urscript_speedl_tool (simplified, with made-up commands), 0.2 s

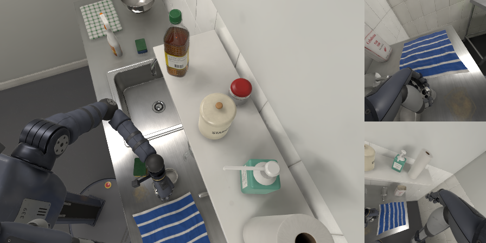R -186 442 -29, 0 100 0, 95 0 -33, 96, tips 15 -12 123, 21 106 124, 4 106 125, -13 107 122, -28 104 102. L -126 1125 125, -30 95 1, -61 -20 77, 25, tips 16 -25 124, 22 -65 125, 4 -66 125, -12 -60 122, -28 -62 109. Camera 1176, -1 92 39, 100 1 0

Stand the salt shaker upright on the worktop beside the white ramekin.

right: speedl(in_tool([0.000, 0.000, 0.000, 0.00, 0.00, 0.00]), a=5)
right: rq_move(0)
right: set_thumb([0.000, 0.000, 0.000])
right: set_index([0.000, 0.000, 0.000])
right: set_middle([0.000, 0.000, 0.000])
right: set_ring([0.000, 0.000, 0.000])
right: set_little([0.000, 0.000, 0.000])
left: speedl(in_tool([0.000, 0.000, 0.000, 0.00, 0.00, 0.00]), a=5)
left: rq_move(228)
left: set_thumb([-0.001, 0.041, 0.015])
left: set_index([-0.001, -0.026, 0.009])
left: set_middle([-0.002, -0.013, 0.007])
left: set_ring([0.000, 0.000, 0.000])
left: set_little([0.000, 0.000, 0.000])
